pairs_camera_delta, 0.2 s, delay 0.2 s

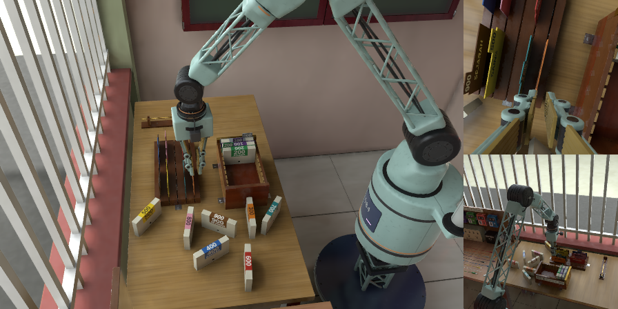R -125 44 1425, -2 72 69, 97 -15 18, 14. Base. Camera 1156, 2 -72 -69

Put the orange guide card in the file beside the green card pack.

position x=-10 y=+10 z=+0 rotation rx=-0.3 ry=+3.2 rz=+3.7 | base forward=+0 left=+0 turn_left=+0.0
